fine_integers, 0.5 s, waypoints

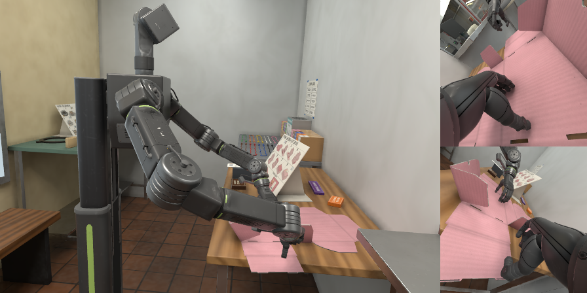R 503 -267 54, 12 22 -97, 43 87 25, 28, tips 13 11 90, 13 68 91, 5 37 62, -9 33 56, -18 33 50. L 510 55 14, 1 -2 -100, -31 95 -2, 71, tips 13 2 104, 18 -81 105, 3 -81 105, -10 -81 102, -24 -81 89. Base. Camera 234 -1055 503, 8 98 -19, 100 -7 4
50337,-26709,5417,6928,29743,3741,2846,1309,1116,9042,1295,6791,9103,541,3654,6203,-875,3342,5562,-1828,3298,4999,51030,5528,1421,-4912,30968,-267,7055,1253,242,10440,1765,-8051,10517,316,-8096,10520,-1039,-8133,10211,-2361,-8118,8883,0,0,0

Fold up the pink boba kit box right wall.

48443,-29479,1109,6605,30312,2104,2846,1320,1118,9036,1325,6715,9137,542,3655,6213,-882,3349,5577,-1814,3296,4967,50912,5399,349,-4888,31023,-403,5554,1233,-1049,10538,1760,-8057,10513,271,-8363,10603,-1047,-8169,10215,-2365,-8121,8881,-7,6,1
